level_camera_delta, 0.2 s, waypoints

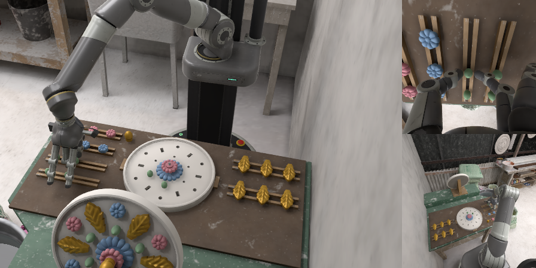R -389 1142 1011, 0 100 0, -20 0 -98, 24, tips 0 -25 176, 30 122 159, 0 23 178, -30 125 157. Camera 1959, 3 70 71, 100 -4 0

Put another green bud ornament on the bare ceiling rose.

R500500500500500500492t500505500i500502497m500495500r500500500
